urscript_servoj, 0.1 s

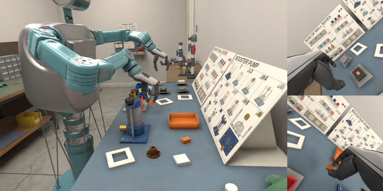R joints 75 39 -82 122 33 -92 87, 481 -138 88, 0 0 -100, 99 -13 1, 5, tips 15 33 125, 15 62 125, 6 43 68. L joints 102 62 -99 119 55 -66 67, 519 263 154, 0 0 -100, -100 -1 0, 32, tips 15 -14 124, 15 -79 125, 6 -43 74. Torso joints 274. Base. Camera 572 -952 382, -14 94 -31, 99 13 -7
servoj([1.3043, 0.6882, -1.4290, 2.1341, 0.5805, -1.6050, 1.5140]) # right
rq_move(242) # right
set_thumb([0.015, 0.033, 0.125]) # right
set_index([0.015, 0.062, 0.125]) # right
set_middle([0.006, 0.043, 0.068]) # right
servoj([1.7873, 1.0788, -1.7316, 2.0779, 0.9560, -1.1516, 1.1647]) # left
rq_move(169) # left
set_thumb([0.015, -0.014, 0.124]) # left
set_index([0.015, -0.079, 0.125]) # left
set_middle([0.006, -0.043, 0.074]) # left
set_torso([0.274])
set_base([0.000, 0.000, 0.0000])

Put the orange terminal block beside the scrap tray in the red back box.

servoj([1.3035, 0.6910, -1.4280, 2.1252, 0.5831, -1.5946, 1.5080]) # right
rq_move(255) # right
set_thumb([0.015, 0.037, 0.124]) # right
set_index([0.016, 0.058, 0.125]) # right
servoj([1.7857, 1.0697, -1.7321, 2.0695, 0.9571, -1.1526, 1.1644]) # left
set_thumb([0.015, -0.013, 0.124]) # left
set_base([-0.011, 0.006, 0.0000])
